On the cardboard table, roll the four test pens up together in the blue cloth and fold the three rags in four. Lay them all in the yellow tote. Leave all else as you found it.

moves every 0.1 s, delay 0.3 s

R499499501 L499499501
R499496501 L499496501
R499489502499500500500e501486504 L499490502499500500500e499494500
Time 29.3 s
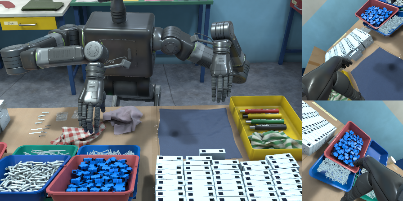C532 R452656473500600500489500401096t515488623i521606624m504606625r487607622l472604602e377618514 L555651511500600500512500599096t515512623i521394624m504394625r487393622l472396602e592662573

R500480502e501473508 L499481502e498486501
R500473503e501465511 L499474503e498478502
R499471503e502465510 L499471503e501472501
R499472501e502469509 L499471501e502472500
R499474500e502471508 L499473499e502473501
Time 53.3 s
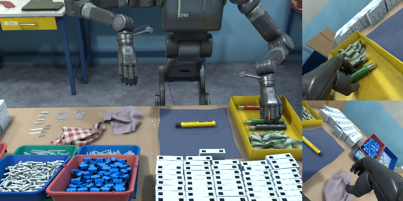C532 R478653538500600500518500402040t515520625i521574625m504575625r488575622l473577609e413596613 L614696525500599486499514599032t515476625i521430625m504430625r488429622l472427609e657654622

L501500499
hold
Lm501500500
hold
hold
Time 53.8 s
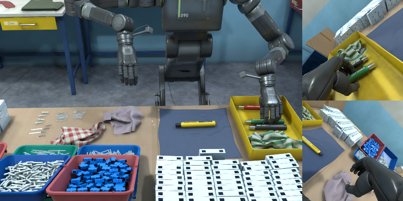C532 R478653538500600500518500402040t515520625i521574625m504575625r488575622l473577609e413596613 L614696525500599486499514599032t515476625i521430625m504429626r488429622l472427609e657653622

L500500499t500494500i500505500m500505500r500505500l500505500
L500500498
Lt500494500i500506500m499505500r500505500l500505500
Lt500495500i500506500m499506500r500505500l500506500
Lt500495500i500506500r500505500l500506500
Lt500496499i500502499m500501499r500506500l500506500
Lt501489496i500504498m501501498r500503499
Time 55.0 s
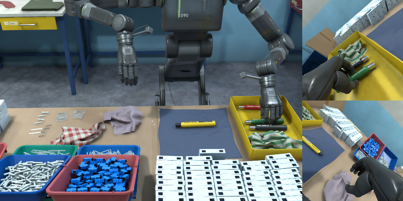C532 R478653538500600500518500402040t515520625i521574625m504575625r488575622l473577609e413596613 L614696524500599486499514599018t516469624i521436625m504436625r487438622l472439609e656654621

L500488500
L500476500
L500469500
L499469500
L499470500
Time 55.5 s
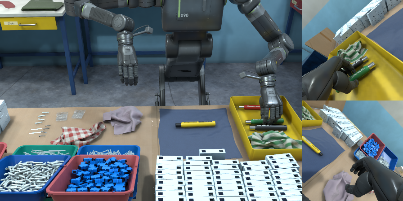C532 R478653538500600500518500402040t515520625i521574625m504575625r488575622l473577609e413596613 L614691524500599486499514599018t516469624i521437625m504436625r487438621l472440609e657652621

L498471499
L492475498502500500500e500494485
L484479496504500500500e493498478
L472488493507500500500e481504469
L462494490509500500500e471507462
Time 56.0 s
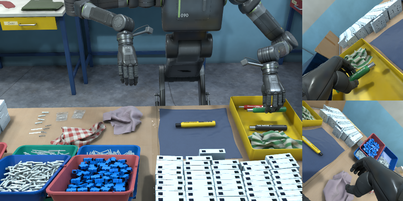C532 R478653538500600500518500402040t515520625i521574625m504575625r488575622l473577609e413596613 L613678524500599486499514599018t516469624i521437625m504436625r487438621l472440609e659649616

L456496489510500500500
L455496489510500500500
L454497489511500501500
L454498489511500501500
L455498490511500500500
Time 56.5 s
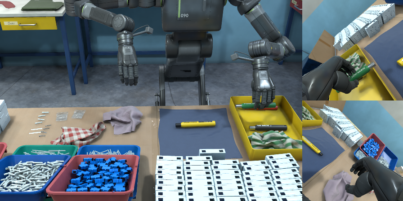C532 R477653538500600500518500402040t515520625i521574625m504575625r488575622l473577609e413596613 L594674520500600502498498600018t516469624i521437625m504436625r487438621l472440609e644651598

L456499490510501500500
L456502491510501500500
L456507492511500501500e463485474
L456510493512500501500e469477473
L458511493512500501500e469475475
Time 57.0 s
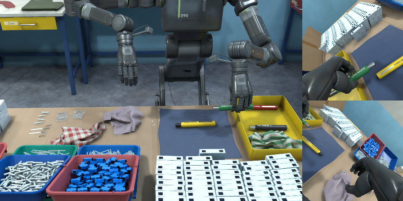C532 R477653538500600500518500402040t515520625i521574625m504575625r488575622l473577609e413596613 L572674515500598519499481598018t516469624i521437625m504436625r487438621l472440609e622649581

L459512494512500501500e461480480
L460513495511500501500e455484486
L469516496508500500500e462488492
L479520498505500500500e474491496
L490525499e488495498
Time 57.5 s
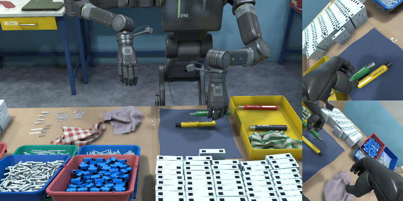C532 R477653538500600500518500402040t515520625i521574625m504575625r488575622l473577609e413596613 L548680513499590543499457590018t516469624i521437625m504436625r487438621l472440609e602638570

L497524500e497498499
L502516500t499484495i499510497r501502500
hold
hold
hold
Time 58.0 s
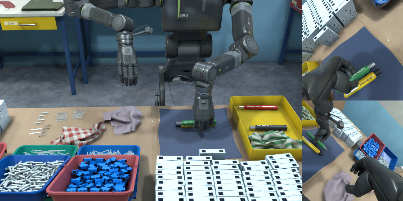C532 R477653538500600500518500402040t515520625i521574625m504575625r488575622l473577609e413596613 L542691512500588547499453588018t516469624i521437625m504436625r487438622l472440609e596636569

hold
hold
L501498502
hold
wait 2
L500500501502500500500
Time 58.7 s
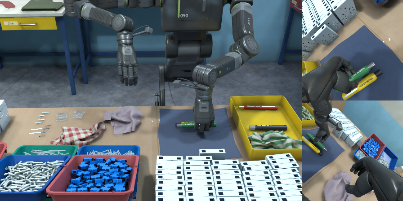C532 R477653538500600500518500402040t515520625i521574625m504575625r488575622l473577609e413596613 L542691512499589547499453589018t515469624i521437625m504436625r488437622l472440609e596636570

L500502501504500500500
L500503501505500500500e492491496
L501504500505500500500e492489495
L501504500506500500500e490488496
L501505501506500501500r500503499e487490496
L501503501504500501500e490493497
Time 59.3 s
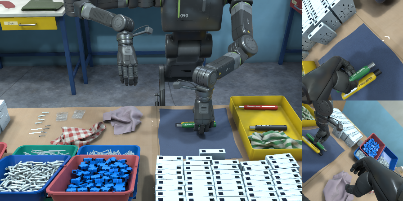C532 R477653538500600500518500402040t515520625i521574625m504575625r488575622l473577609e413596613 L542693512500586551499449586018t515469624i521437625m504436625r488437622l472440609e593633568

Le495496499
L501499501
hold
hold
hold
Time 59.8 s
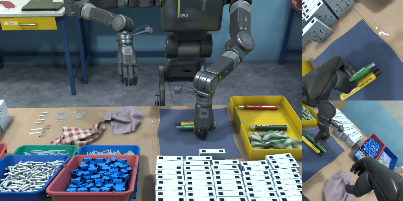C532 R477653538500600500518500402040t515520625i521574625m504575625r488575622l473577609e413596613 L542695512499582557499443582018t515469624i521437625m504436625r488438622l472440609e590630567

L501498502t499488496i500508498m500503499
L501497503t500496499i500503499m500501500r500501500
L501497503t500501500i500499500m500499500r500499500l500499500e504497497
L501497503e504496496
L501496503i500499500m500499500r500499500l500498500e504496497
L500497504t500501500i500499500m500498500r500498500l500498500e503497498
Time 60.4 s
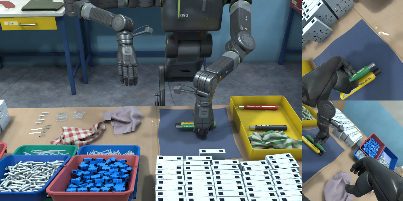C532 R477653538500600500518500402040t515520625i521574625m504575625r488575622l473577609e413596613 L542694513499582557499443582020t516470625i521435626m504435626r488437622l472439609e591630567

L501497503t500505500i500495500m500495500r500494500l500494500e501499498
Lt500508500i500494500m500494500r500492500l500490500e500499498
Lt500506500l500490500
hold
Ll501497500
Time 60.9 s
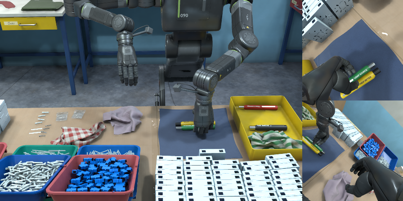C532 R477653538500600500518500402040t515520625i521574625m504575625r488575622l473577609e413596613 L542694514499582557499443582029t515475624i521431626m504431625r488431622l472433610e593629566

L501499501500500500500
hold
L501491500497500500500
L503477500492500500500
L506467500489500499500e530494496
L511465501488500499500
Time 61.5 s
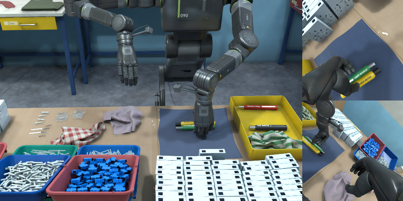C532 R477653538500600500518500402040t515520625i521574625m504575625r488575622l473577609e413596613 L542693514499583556499444583034t515478624i521429626m504429626r488428622l473426609e594629566

L519470501488500499500
L531478502488500500500
L541485503489500500500
L546489504490500500500
L547490504490500500500
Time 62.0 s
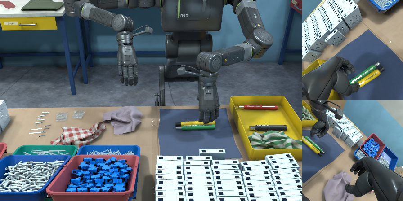C532 R477653538500600500518500402040t515520625i521574625m504575625r488575622l473577609e413596613 L549678513500593537498463593034t515478624i521429626m504429626r488428622l473426609e613627566

L548490505489500500500e549497519
L549492505489500500500
L549495504490500500500
L549499504491500500500
L549500504491500500500
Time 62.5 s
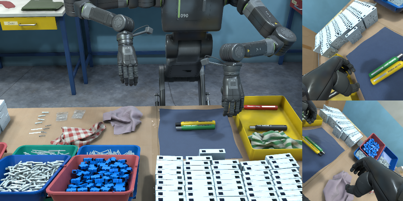C532 R477653538500600500518500402040t515520625i521574625m504575625r488575622l473577609e413596613 L576674514500599517498483599034t515478624i521429626m504429626r488428622l473426609e638627574

L549502504490500499500
L549503504490500499500e536493533
L547503504490500500500
L546505504490500500500
L537510503492500500500
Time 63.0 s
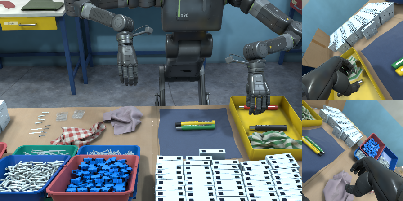C532 R477653538500600500518500402040t515520625i521574625m504575625r488575622l473577609e413596613 L601674514500600500499500600034t515478624i521429626m504429626r488428622l473426609e658626589

L526519502495500500500
L513526501
L505533501
L500527500
L500515500
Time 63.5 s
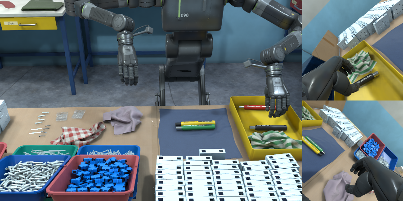C532 R478653538500600500518500402040t515520625i521574625m504575625r488575622l473577609e413596613 L615683515500599490499510599034t515478624i521429626m504428626r488428622l473426609e668626602

hold
hold
hold
hold
hold
L499499500
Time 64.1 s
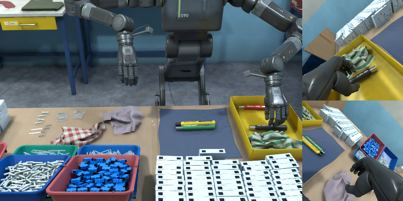C532 R478653538500600500518500402040t515520625i521574625m504575625r488575622l473577609e413596613 L615689515500599490499510599034t515478624i521429626m504428626r488428622l473426609e666629602

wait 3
L500501500
L500503500
L500505501
L501505501
L501505500
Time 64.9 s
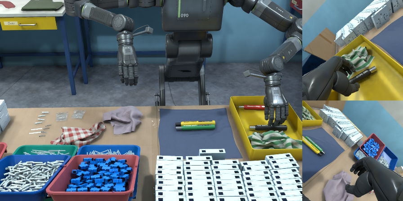C532 R478653538500600500518500402040t515520625i521574625m504575625r488575622l473577609e413596613 L615690515500600490499510599034t515478624i521429626m504428626r488428622l473426609e666629602

L500505499
L500505500
L500505500
L500506500
L500506500
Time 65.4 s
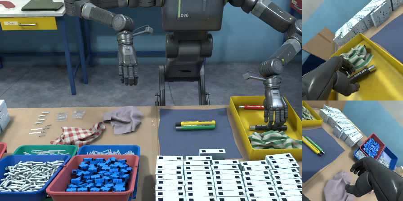C532 R478653538500600500518500402040t515520625i521574625m504575625r488575622l473577609e413596613 L615693514500600490499510599034t515478624i521429626m504428626r488428622l473426609e665631602

L500505500e499500498
hold
L500500500
hold
hold
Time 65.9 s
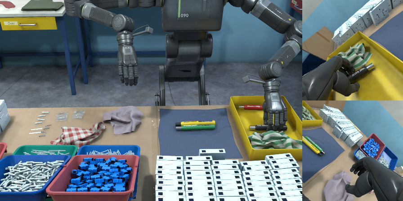C532 R478653538500600500518500402040t515520625i521574625m504575625r488575622l473577609e413596613 L615696514500600490499510600034t515478624i521429626m504428626r488428622l473426609e665631601

L501499499t500494500i500506500m500505500r500506500l500504500
L501499498
Li500506500m500506500r500506499l500504500
Lt500495500i500506500m500506500r500506499l500505500
Li500506500m500506500r500506500l500505500
Lt500501500i500501500m500503500l500505500
Lt500493498i500504498m500502499r500501500l500508500
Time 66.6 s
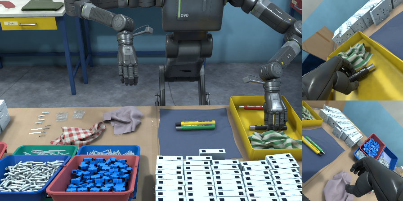C532 R478653538500600500518500402040t515520625i521574625m504575625r488575622l473577609e413596613 L615696514500600490499510599021t515472625i521436626m504436626r487436621l473432610e664631601

Lt501486496i500507497m500503498r500503499
Lt501480494i500510497m500504498r500503499
hold
Lt501482495m500504498
Li499510497
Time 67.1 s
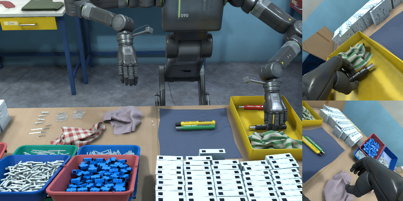C532 R478653538500600500518500402040t515520625i521574625m504575625r488575622l473577609e413596613 L615696514500600490499510599019t516471624i521438625m504438625r487439622l472441610e664631601

hold
L499493501t500483495
L499482501
L499472501
L499469502
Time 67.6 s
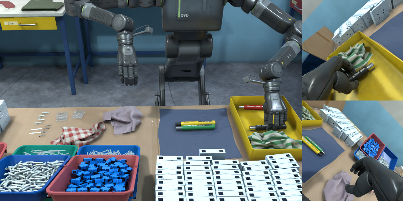C532 R478653538500600500518500402040t515520625i521574625m504575625r488575622l473577609e413596613 L615695514500600490499510600018t516471624i521438626m504438625r487439622l473441610e665631601

L498470503
L498470502
L494473501501500500500
L488477500502500500500
L476483498504500500500e490496481
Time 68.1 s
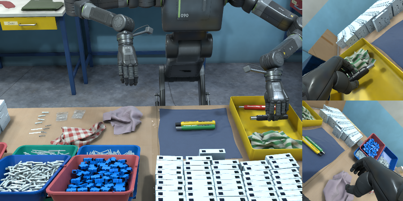C532 R478653538500600500518500402040t515520625i521574625m504575625r488575622l473577609e413596613 L614681514500599490499510599018t516471624i521438626m504438625r487439622l473441610e667626601

L465490496507500500500
L458495494509500500500
L455497494510500500500
L455497494510500500500
L454498494510500501500
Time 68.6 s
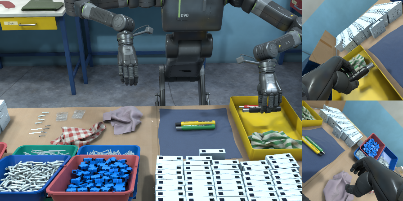C532 R478653538500600500518500402040t515520625i521574625m504575625r488575622l473577609e413596613 L600674513500600499498501600018t516471624i521438626m504438625r487439622l473441610e660626590

L454498494509500501500
L454498494509500500500e459498471
L455500494510500500500e457496473
L456504493511500500500e454497476
L456508493512500501500e450498480
